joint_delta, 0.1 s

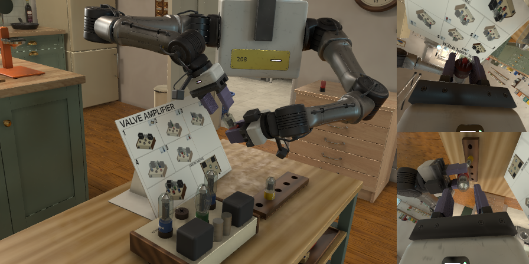R joints 98 53 -100 111 112 -58 -95, 489 -166 322, 0 53 -85, -56 -70 -44, 44. L joints 67 9 -77 69 130 -73 -63, 487 -119 245, -57 -71 -41, 82 -49 -30, 30. Torso joints 352. Base. Camera 1469 -243 602, -94 2 -34, 1 100 4

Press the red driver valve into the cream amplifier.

R488490496499487513507500 L500500500500500500500470 B500500500
